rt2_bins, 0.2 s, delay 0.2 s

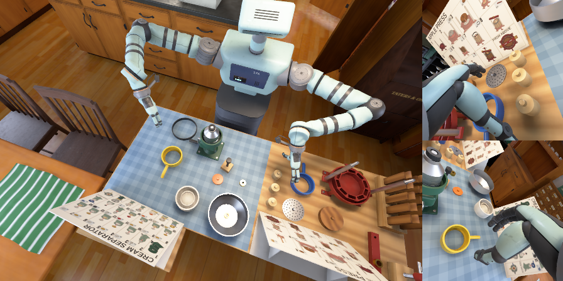R 500 -317 282, 0 0 -100, 71 71 0, 48, tips 13 9 104, 20 70 105, 5 70 105. L 456 311 129, 0 -1 -100, -88 -47 1, 81, tips 13 30 90, 18 -108 91, 3 -109 92. Base. Camera 870 41 970, -45 -13 -88, -33 94 3

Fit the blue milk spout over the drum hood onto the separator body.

0 128 128 128 128 128 128 104 128 128 128 128 128 128 128 128 128 131 162 115 127 129 155 0 128 128 128 128 128 128 128 128 128 128 128 128
